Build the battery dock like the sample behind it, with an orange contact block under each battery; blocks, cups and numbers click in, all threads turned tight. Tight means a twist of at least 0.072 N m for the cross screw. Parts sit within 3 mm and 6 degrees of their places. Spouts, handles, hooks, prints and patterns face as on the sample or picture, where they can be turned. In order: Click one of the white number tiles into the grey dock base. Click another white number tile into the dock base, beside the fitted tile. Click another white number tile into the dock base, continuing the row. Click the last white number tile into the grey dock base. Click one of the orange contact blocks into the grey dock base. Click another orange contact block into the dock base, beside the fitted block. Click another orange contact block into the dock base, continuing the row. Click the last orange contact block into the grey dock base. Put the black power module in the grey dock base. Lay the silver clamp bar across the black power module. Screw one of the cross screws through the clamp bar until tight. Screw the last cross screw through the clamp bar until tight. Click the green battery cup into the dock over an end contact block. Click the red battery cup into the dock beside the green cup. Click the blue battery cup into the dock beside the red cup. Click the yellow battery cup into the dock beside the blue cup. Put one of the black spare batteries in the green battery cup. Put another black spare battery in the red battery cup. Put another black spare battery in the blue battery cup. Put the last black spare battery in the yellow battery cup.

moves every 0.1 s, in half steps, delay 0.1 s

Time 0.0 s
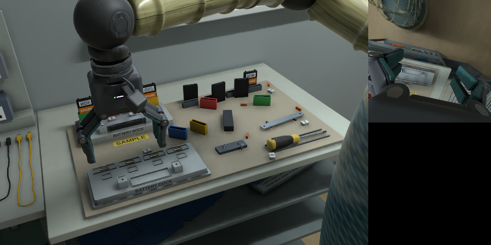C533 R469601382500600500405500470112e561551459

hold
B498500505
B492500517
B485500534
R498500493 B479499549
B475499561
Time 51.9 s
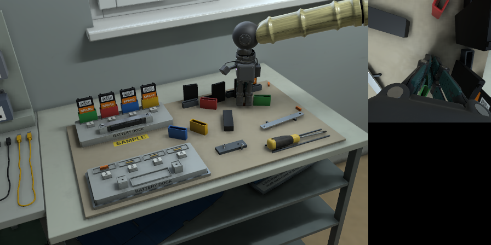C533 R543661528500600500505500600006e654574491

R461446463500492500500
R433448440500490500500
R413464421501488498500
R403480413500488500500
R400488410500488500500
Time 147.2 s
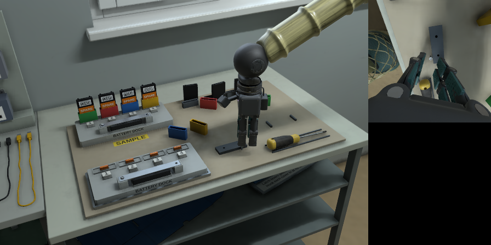C533 R537655465499600500507500600030e642543482

hold
hold
R501508498501500498486
R501516498
R500520500
R500518500
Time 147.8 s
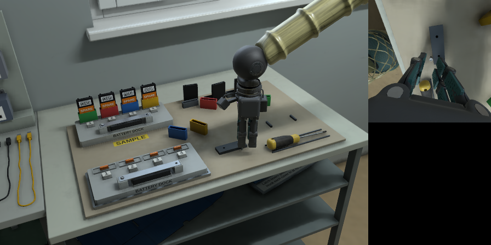C533 R537658465500600500507500600016e641544482

R500512500
hold
hold
R501498498500500500484
hold
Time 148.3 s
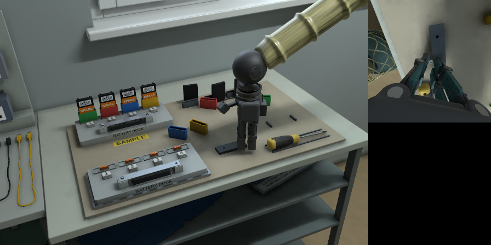C533 R537660465500600500507500600016e640544483

hold
R500500500
hold
hold
R500484500500498500500
R496468499500490500500
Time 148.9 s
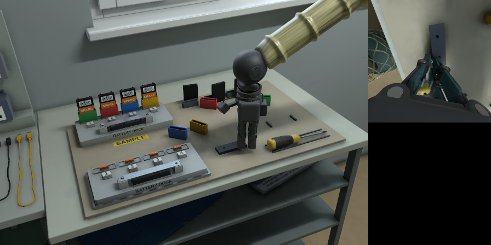C533 R537659465500600500507500600008e641544482

R490462494500468500500
R479464488500446500500
R472472485498434499500
R466478483498432499500
R464482482500434500500
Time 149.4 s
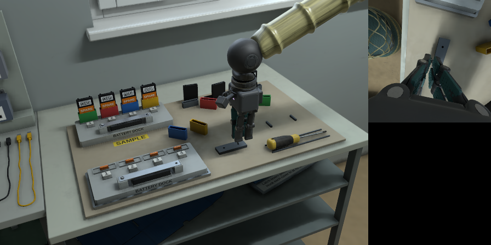C533 R531650462500600500460500592008e638543482

R463486479500434500500
R461488478500434500500
R461490478500434500500
R463490479499434502500
R461492478499432502500
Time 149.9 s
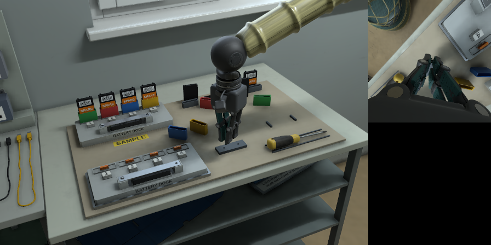C533 R521647456500600500414500551008e629546483

R460492480500432500500
R461492478500434500500
R461492478500434500500
R463492479500434500500
R461492478500434500500
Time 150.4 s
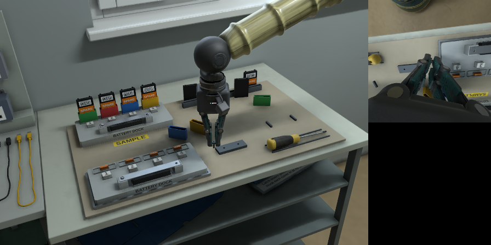C533 R510645451500600500400501491008e619549483

R461492478500432500500
R461492478499432502500
R462492481499434502500
R462492481500434500500
R461492478500434500500
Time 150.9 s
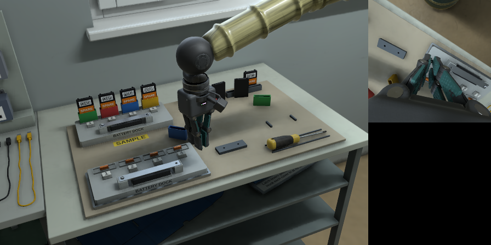C533 R500643446500600500425500434008e609553482

R459494478500434500500
R461494478500432500500
R461498478500432500500
R461500478499434502500
R463508479499434502500
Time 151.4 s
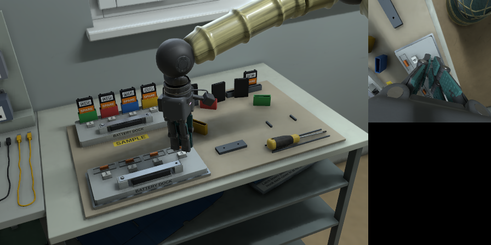C533 R489642440500600500478500402008e599557481

R466514483500436500500
R476520489500454500500
R490524494500472500500
R497514497
hold
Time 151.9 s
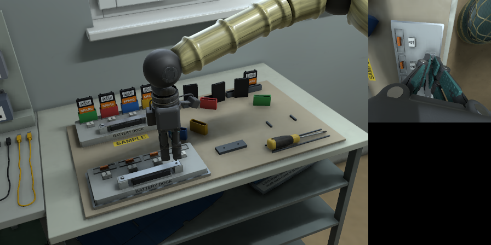C533 R484646437501600500515500401008e593562480

hold
R500500500
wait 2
R500502500
R500504500
R502508501
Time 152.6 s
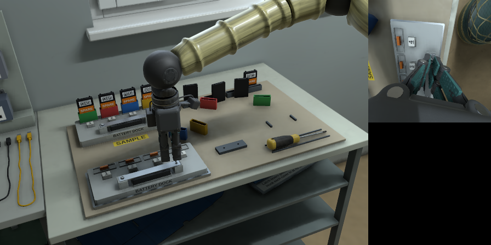C533 R484647437500600500515500401008e593562480

R500510500
R500510500
R500510500
R501510498
R501510498
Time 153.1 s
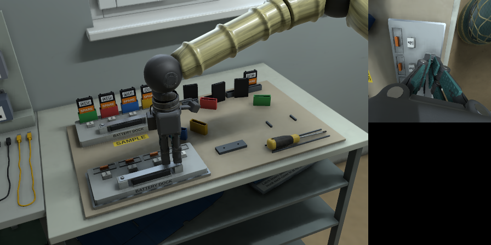C533 R484650437500600500515500401008e592564481

R500508500502498501500
R500506500
R500500500500500500500
hold
hold
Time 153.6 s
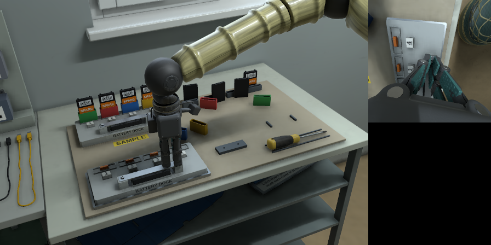C533 R484651437500600500515500401008e592564481

hold
hold
hold
R500500500500508500500
R500500504499544502500
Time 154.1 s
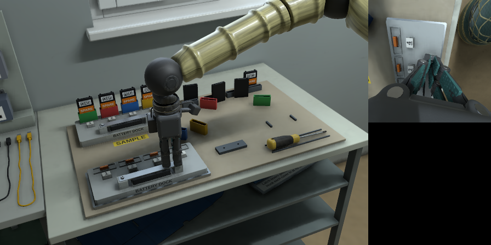C533 R484651437500600500513500401008e592564481

R501500509499582502500
R501500509500600500500
R505500510500606500500
R505500508500606500500
R508500507500604500500
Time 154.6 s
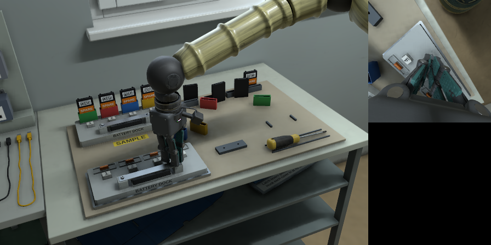C533 R485651440499600500431499427008e593558480

R509500505501604498500
R509500504501606498500
R510500502500606500500
R511500500500604500500
R510500497501604498500
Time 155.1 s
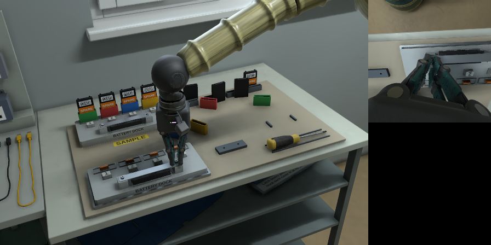C533 R488651441499600500401499516008e594550477

R510500495501606498500
R509500493500606500500
R508500490500606500500
R506500490498606499500
R504500489498604499500
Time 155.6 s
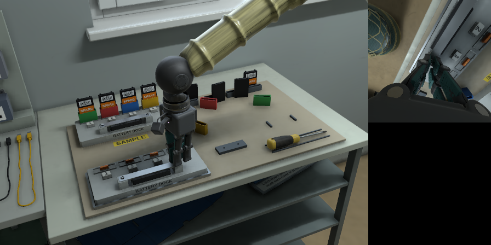C533 R490651439499600500460500591008e593540471

R502500488500606500500e482452463
R501500487500608500500e478448457
R498500489500610500500e477450455
R496500488498610499500e472452451
R494500489498610499500
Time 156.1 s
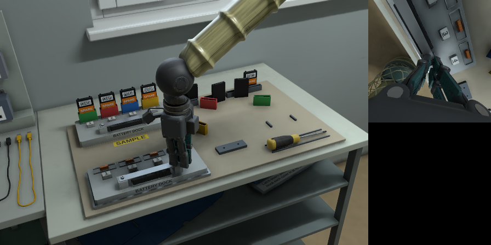C533 R490651436499600500556500583008e587527460

R491500490500610500500
R490500492501610498500
R490500494500610500500
R488500498500612500500e463456430
R489500500500612500500e460460427
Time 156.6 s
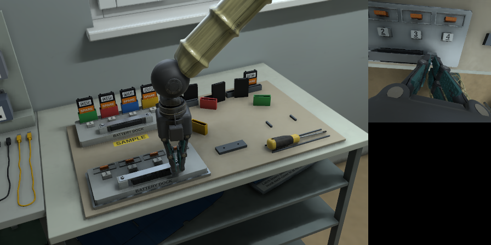C533 R487651435499600500600501494008e578515443

R489500502501610498500e461464425
R490500505501610498500e459468422
R492500503502596501500
R497500503502554501500
R500500500500518500500
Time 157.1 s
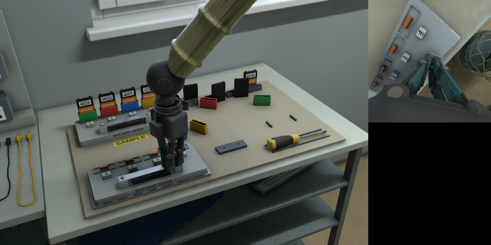C533 R485651436499600500561500421008e569508427

R500500500
hold
R501500498500500500510
R501500498500500500507
hold
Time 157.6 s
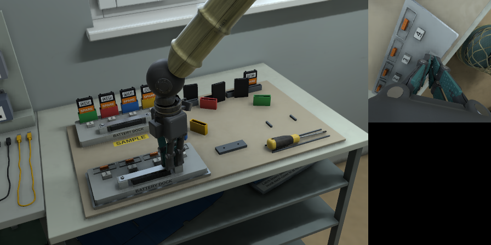C533 R485651435499600500560500420015e569508426

hold
R500500500500484500500
R503498497500442500500
R507498494500404500500
R510498495500388500500
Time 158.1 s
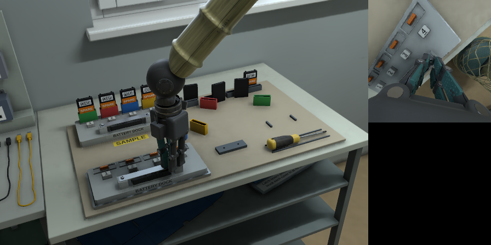C533 R486651435500600500586500449015e573511434

R512498496500384500500e539534571
R511500498500384500500
R511500500500386500500
R511502504500386500500
R510500506500386500500e536548563
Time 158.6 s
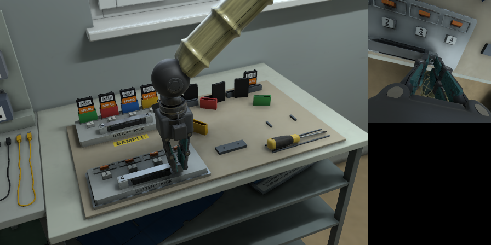C533 R489651435500600500586500552015e584522454

R508500507500388500500e532546555
R505500508500390500500e529548552
R505502510500390500500e526550549
R502500511500390500500e522548543
R500500511500392500500
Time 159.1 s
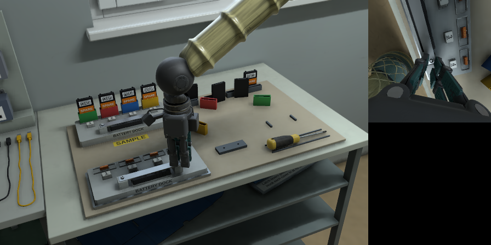C533 R490651438499600500499500600015e591535467

R496500509500394500500
R494500510500396500500
R493500508500396500500
R493500506500394500500
R492500503502394501500
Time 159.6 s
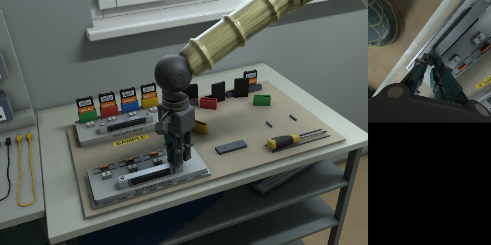C533 R489650440500600500416500554015e594547475

R490502503500396500500
R489500502500396500500
R487500499500394500500
R489500496502394501500
R490500494502396501500
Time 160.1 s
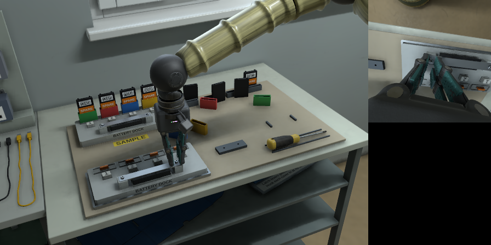C533 R486651440500600500408500460015e594556479

R490500492500396500500
R493500491500396500500
R495502490500394500500
R497502490502394501485
R498502493500422500500
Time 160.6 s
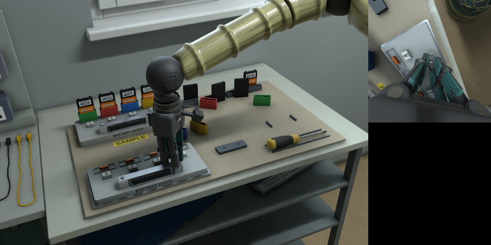C533 R484651438499600500482500402011e593564481

R500500496500466500500
hold
hold
R499502502500528500500
R502502507500570500500
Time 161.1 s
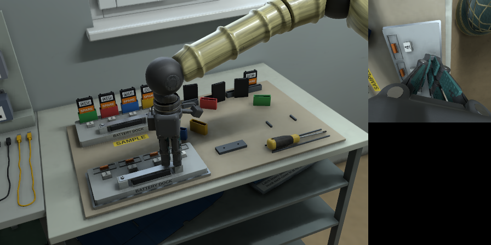C533 R484651438500600500489500401008e593564481

R503502510500596500500
R505502508500604500500
R506502507500604500500
R509502505500604500500
R509502504500606500500
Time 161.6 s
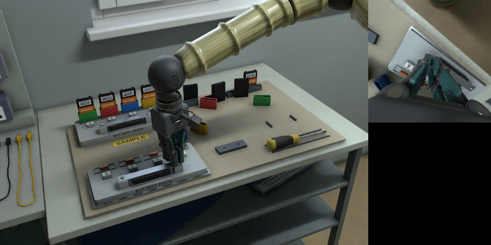C533 R486651440499600500409499459008e594557479

R510502502500606500500
R511502500500604500500
R511502498498604499500
R510502495498604499500
R508502495499604497500e493458478
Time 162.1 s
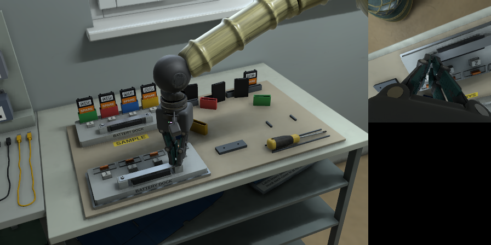C533 R489651440499600500410499544008e595549476

R507502492499606497500
R506502490500606500500
R504502489500604500500
R504502489498604499500
R501502487499608497500
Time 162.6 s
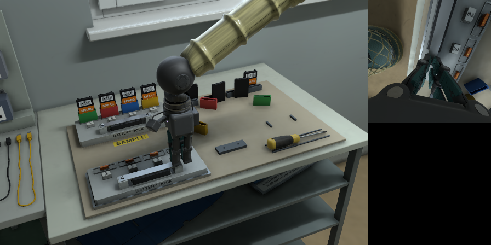C533 R490651438499600500487500599008e592537469

R499502487499610497500
R496502488500610500500
R494502489500610500500e471448448
R493502491498612499500
R490502492498614499500
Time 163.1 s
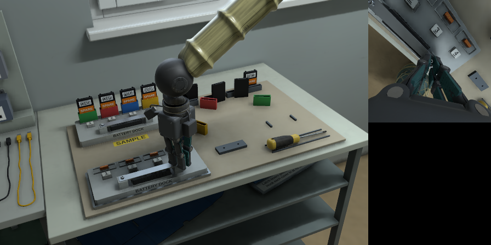C533 R489651435499600500578501562008e585524457

R490502494500614500500
R489502496500616500500
R488502498501616498500e457456423
R489502500501616498500e454458420
R489502502500616500500e458464421
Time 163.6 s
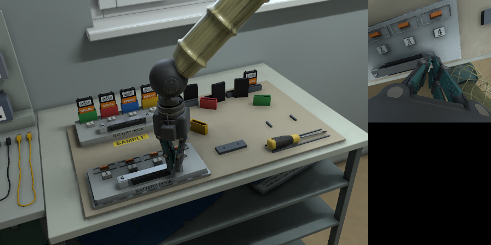C533 R486651435500600500592500460008e575513439

R492502505500608500500e462470427
R494502504500568500500
hold
hold
hold
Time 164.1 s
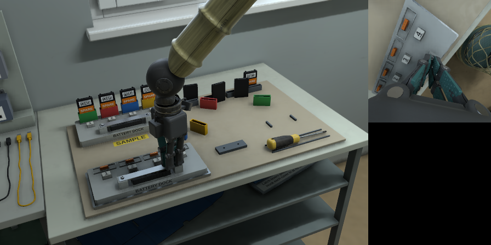C533 R485651436499600500560500420008e570509429

R501502498500500500510
R499502497500500500507
R499502497500498500500
hold
hold
hold
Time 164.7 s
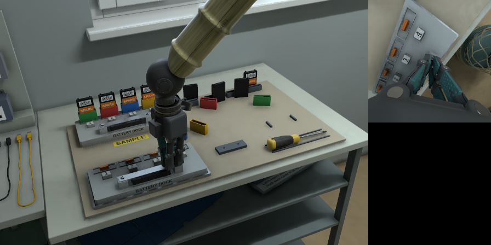C533 R485651436499600500560500420015e570509429

R501500496500474500500
R507498494500428500500
R508496495500396500500
R510496497500386500500e540534573
R511500498500384500500e539538571
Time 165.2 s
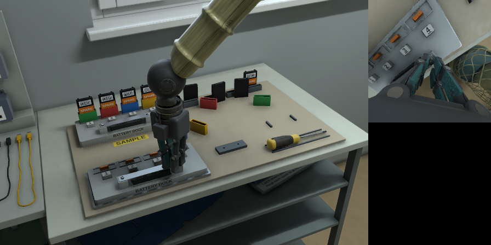C533 R486650435500600500593500464015e577514441

R511500498500384500500e539542571
R512500502500384500500e538546568
R510500506500384500500e537548566
R510500506500386500500e534550561
R508500507500390500500e530550555
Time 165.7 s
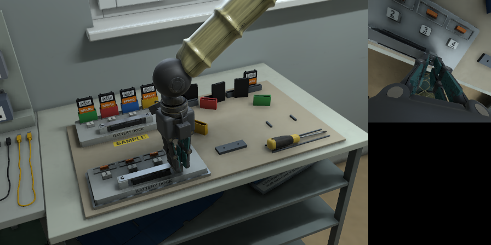C533 R489650435500600500575500566015e587526459

R505502510500390500500e526550549
R502502511500390500500
R500500511500392500500
R498500510500394500500
R498500510500394500500
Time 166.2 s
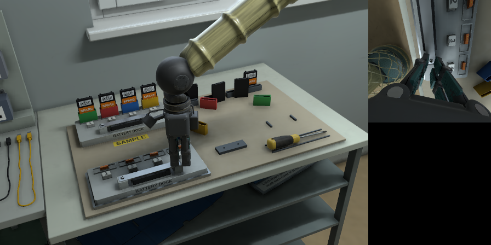C533 R490650438499600500483500599015e593540471

R495500509500394500500
R493500508500396500500
R492500505502396501500
R490500503502396501500
R490500503500394500500
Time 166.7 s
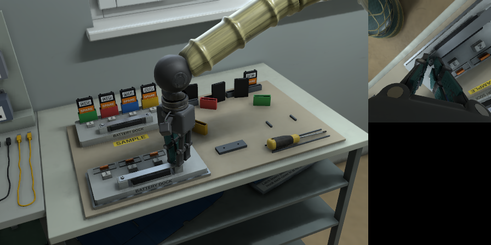C533 R488650440499600500409499541015e595550477

R489502500500394500500
R487500499500396500500
R489500496500396500500
R490500494502394501500
R492500493502394501500
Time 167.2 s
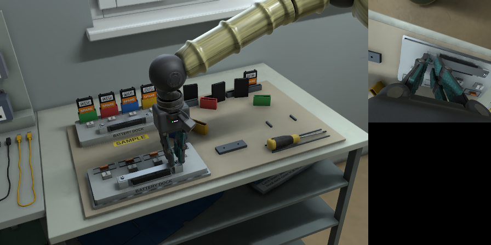C533 R485651440499600500421499439015e594559480

R493500491500396500500
R495502490500396500500
R497502490500400500485
R498502493500434500500
R500500496502474501500
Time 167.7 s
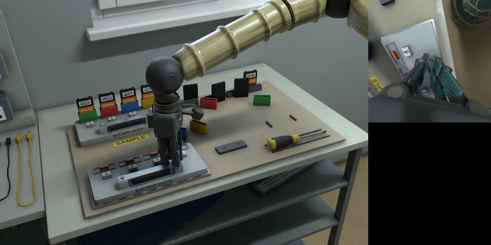C533 R484651438500600500492500400009e593565481

hold
R500500500500506500500
R500500504498540499500
R502500507500580500500
R503500510500600500500
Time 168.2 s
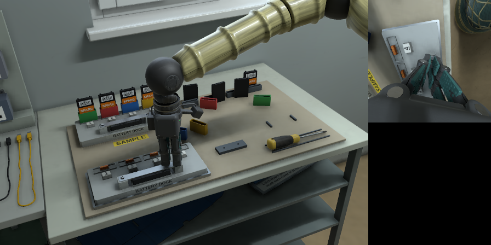C533 R484651438500600500477500403008e593563481

R505500508500604500500
R508500507500606500500
R509500505500606500500
R509500504500604500500
R510500502500604500500
